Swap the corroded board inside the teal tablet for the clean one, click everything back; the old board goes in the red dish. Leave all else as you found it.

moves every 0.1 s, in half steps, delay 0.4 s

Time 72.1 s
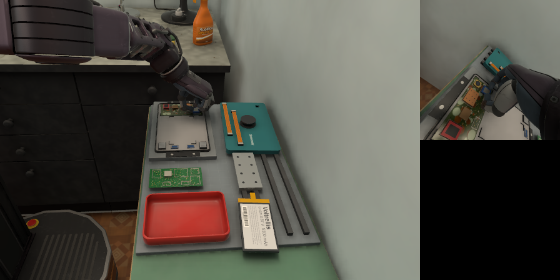C537 R497600410499600500600501510005t514525591i515549593m505538554r492535548l482534544e454530348

hold
hold
R497500501
hold
Rt504520488m500500499r500500499
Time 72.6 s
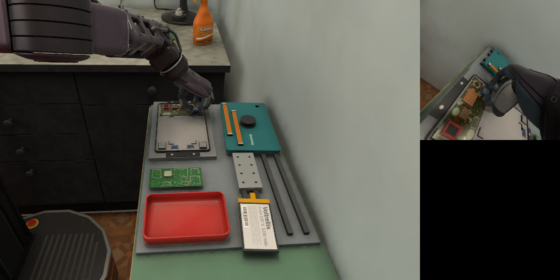C537 R497599411499600500600501510005t514525591i516549592m505538553r492536548l481535543e454530348

hold
hold
R496494486e496490486
R493492470e493486472
R489492445e487488451
R486496430e481492434
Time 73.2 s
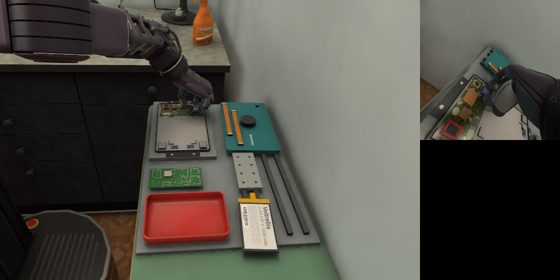C537 R497599410499600500600501510005t514525591i516549592m505538553r492536547l481535543e454530348

R484498418e475492426
R485500423
R489498441
R490500461
R495500479
